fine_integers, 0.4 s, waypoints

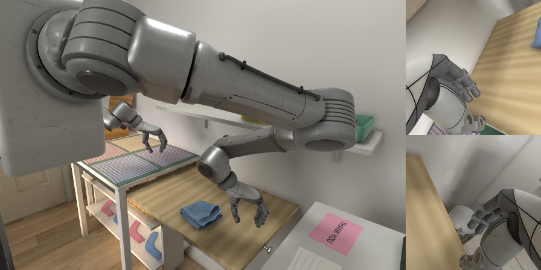R 504 -229 827, 6 -3 -100, 64 -77 6, 45, tips 14 21 134, 25 82 135, 6 82 135, -11 82 132. L 532 306 911, 18 0 -98, -76 64 -13, 31, tips 15 -27 135, 25 -74 135, 7 -74 135, -11 -75 132. Base. Camera -69 -563 1299, 70 66 -29, 69 -72 2
50417,-22912,82658,29099,10523,708,4472,1365,2062,13412,2480,8154,13524,644,8154,13519,-1138,8166,13161,53188,30558,91123,-12611,26968,-1087,3098,1468,-2715,13452,2460,-7424,13536,656,-7443,13544,-1123,-7532,13152,0,0,0

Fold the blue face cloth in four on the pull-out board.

50370,-21943,82774,29511,9661,690,4349,1365,2262,13412,2476,8120,13522,641,8161,13515,-1138,8066,13161,53198,30467,91123,-12607,26974,-1090,3104,1441,-2763,13451,2457,-7382,13536,652,-7400,13542,-1120,-7536,13149,0,3,1
